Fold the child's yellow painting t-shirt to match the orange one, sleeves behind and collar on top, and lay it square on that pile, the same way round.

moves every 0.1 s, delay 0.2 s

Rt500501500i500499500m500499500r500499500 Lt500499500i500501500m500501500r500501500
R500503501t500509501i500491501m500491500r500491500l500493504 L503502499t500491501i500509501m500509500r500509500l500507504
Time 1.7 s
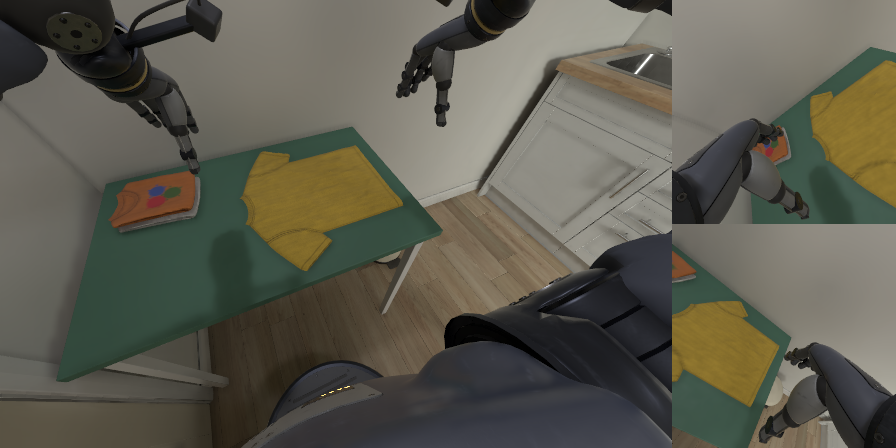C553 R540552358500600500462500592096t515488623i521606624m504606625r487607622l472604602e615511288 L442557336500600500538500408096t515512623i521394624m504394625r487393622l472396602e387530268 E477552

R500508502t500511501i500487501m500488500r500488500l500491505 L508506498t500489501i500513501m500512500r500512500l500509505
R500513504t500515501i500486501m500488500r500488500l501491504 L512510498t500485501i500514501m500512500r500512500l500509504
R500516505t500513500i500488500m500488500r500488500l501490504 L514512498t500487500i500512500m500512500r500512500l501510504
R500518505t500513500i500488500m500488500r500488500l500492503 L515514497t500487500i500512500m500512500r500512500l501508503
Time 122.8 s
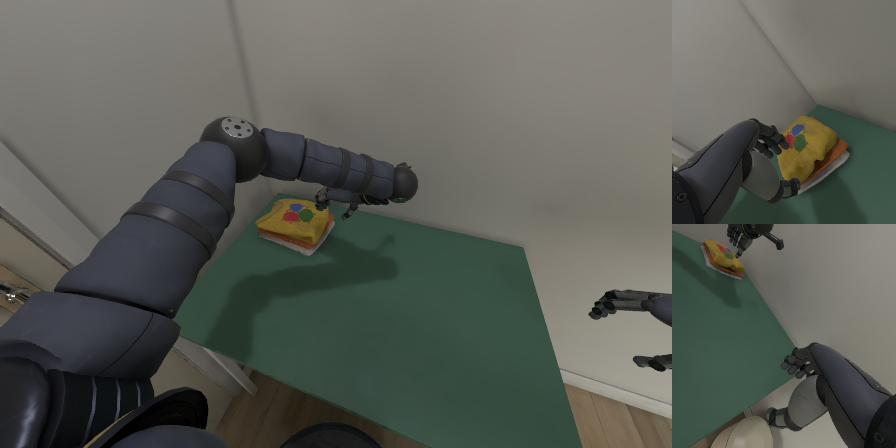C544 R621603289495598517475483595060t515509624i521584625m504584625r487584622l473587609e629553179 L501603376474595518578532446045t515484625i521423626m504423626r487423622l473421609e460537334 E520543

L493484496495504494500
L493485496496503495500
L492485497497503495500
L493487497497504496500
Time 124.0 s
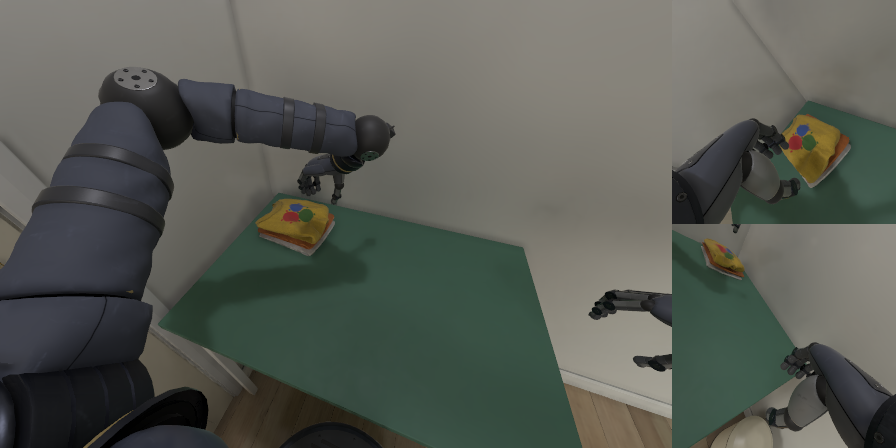C544 R621603289495598517475483595060t515509624i521584625m504584625r487584622l473587609e629553179 L495588372492599508574511433045t515484625i521423626m504423626r487423622l473421609e442526331 E520543

hold
Re501503500
R499500500
R493500503501500500500
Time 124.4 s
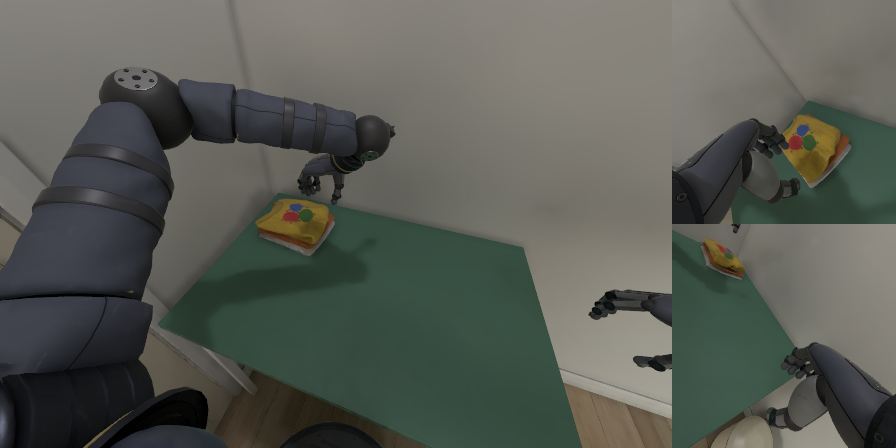C544 R621603289495598517475483595060t515509624i521584625m504584625r487584622l473587609e629553179 L495588372492599508574511433045t515484625i521423626m504423626r487423622l473421609e442526331 E520543

R487501507502501501500
R482501509503501501500
R481501510504501501500
R479501511504501501500
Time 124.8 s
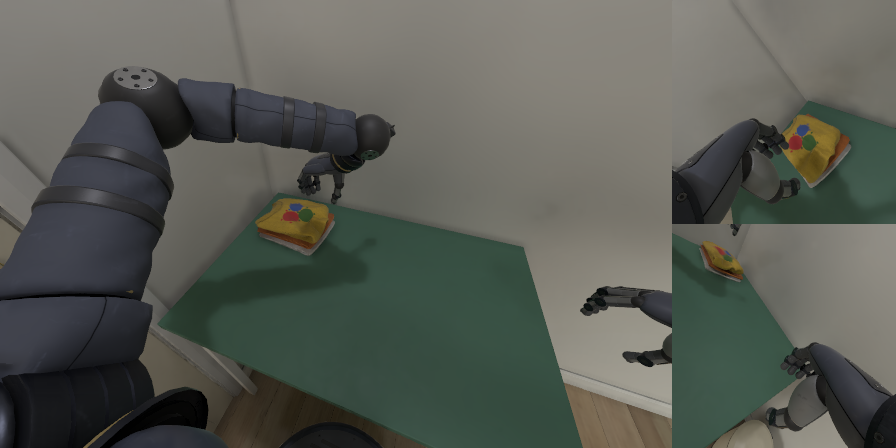C544 R616603291495598519476480595060t515509624i521584625m504584625r487584622l473587609e630554181 L495588372492599508574511433045t515484625i521423626m504423626r487423622l473421609e442526331 E520543

R477502512504501501500
R475502513505501501500
R474502513506501501500
R472502514506501501500
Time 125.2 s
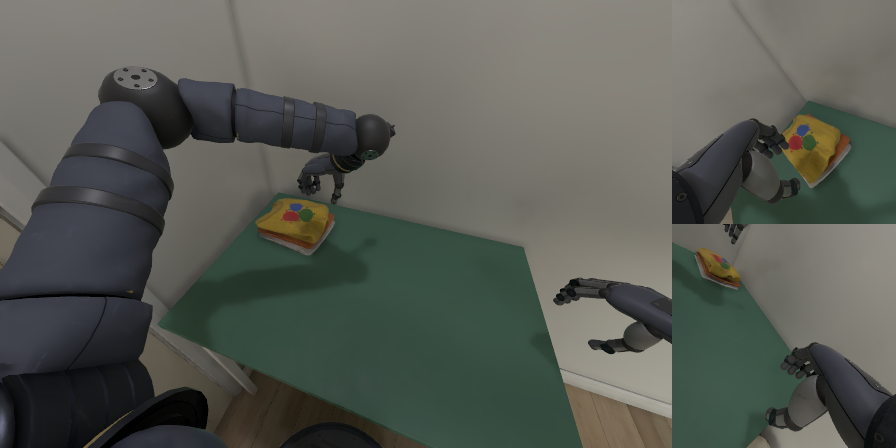C544 R607604297494596526477473594060t515509624i521584625m504584625r487584622l473587609e631555185 L495588372492599508574511433045t515484625i521423626m504423626r487423622l473421609e442526331 E520543

R470503514505501501500
R469503515505502501500
R467504516506502501500
R466504516507501502500e505508529
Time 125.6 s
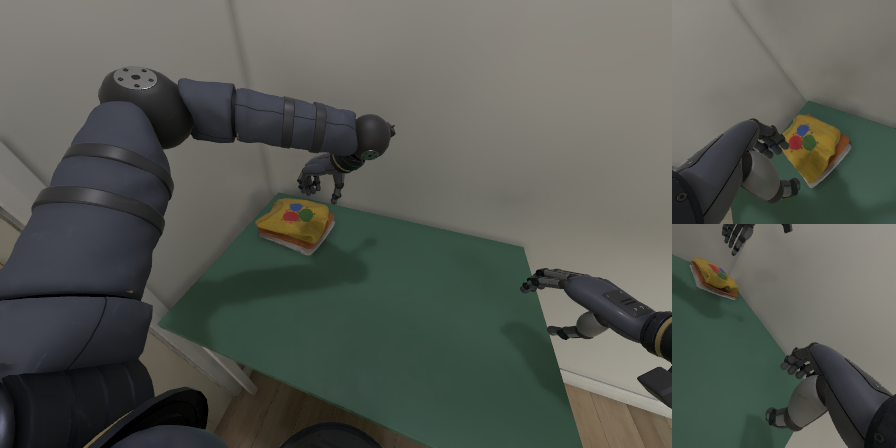C544 R594605304493594534479466592060t515509624i521584625m504584625r487584622l473587609e634557193 L495588372492599508574511433045t515484625i521423626m504423626r487423622l473421609e442526331 E520543

R465503515507501502500e504508531
R463503516507502501500e503516535
R462505516507502502500e500522538
R461504515508502502500
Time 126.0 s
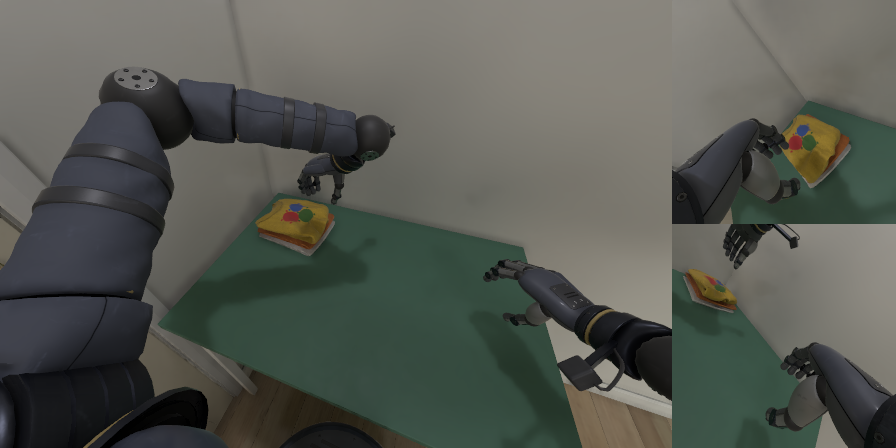C544 R578607311492590543482456588060t515509624i521584625m504584625r487584622l473587609e636562206 L495588372492599508574511433045t515484625i521423626m504423626r487423622l473421609e442526331 E520543

R460504515508502502500
R459505514507502501500
R458506514507501501500
R458507514507501501500e480533541
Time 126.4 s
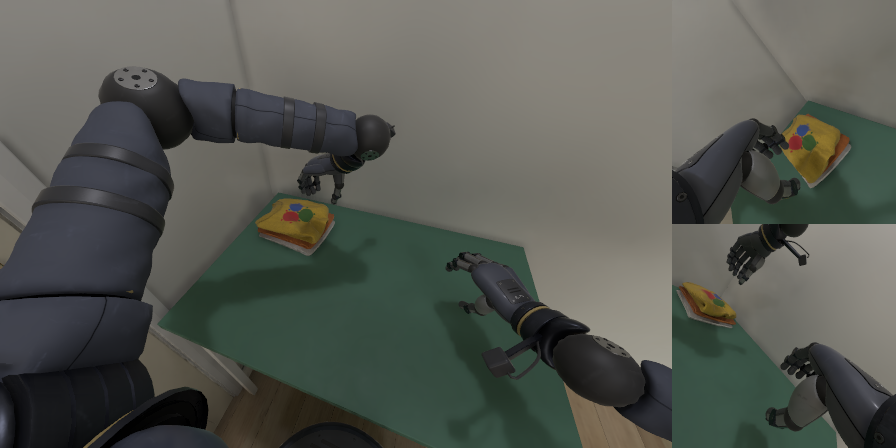C544 R561609318491584553486446583060t515509624i521584625m504584625r487584622l473587609e633575224 L495588372492599508574511433045t515484625i521423626m504423626r487423622l473421609e442526331 E520543

R458507514507501501500e476533540
R457508514507501501500e472533538
R457509514506501501500
R457508514506500501500
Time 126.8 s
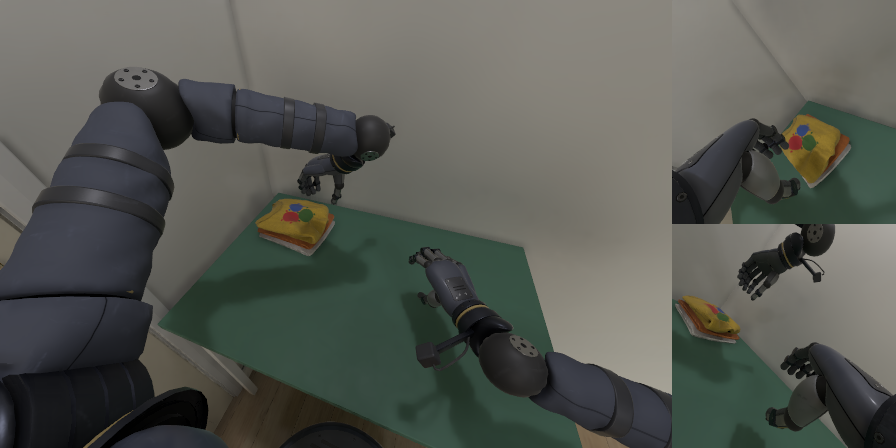C544 R542612325491578561488438577060t515509624i521584625m504584625r487584622l473587609e623590242 L495588372492599508574511433045t515484625i521423626m504423626r487423622l473421609e442526331 E520543

R458509513506500501500
R459509513507501501500e463525524
R459508513507501501500e463522522
R460507513506500501500e462520519
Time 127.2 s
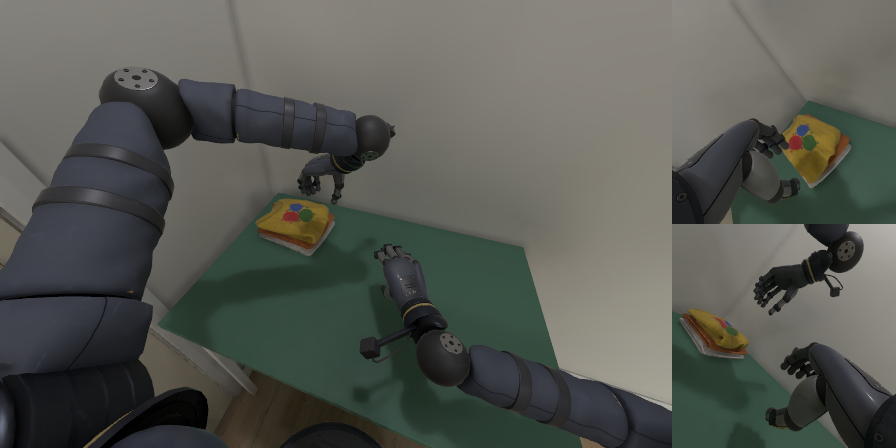C544 R524615332490572569490431571060t515509624i521584625m504584625r487584622l473587609e608603254 L495588372492599508574511433045t515484625i521423626m504423626r487423622l473421609e442526331 E520543

R460508513506500501500e462518517
R462507513506501501500e463514515
R463506512505501501500e463511514
R464505512504500501500
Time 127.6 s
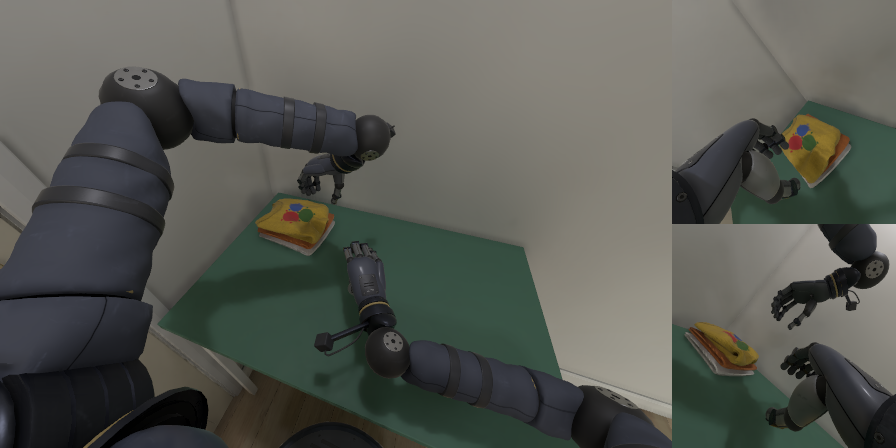C544 R506618339490565575491424565060t515509624i521584625m504584625r487584622l473587609e591611262 L495588372492599508574511433045t515484625i521423626m504423626r487423622l473421609e442526331 E520543

R466504513503500500500
R468504513502500500500
R469504512502500501500e468501510 L500500500
R470503512503500501500e470499510
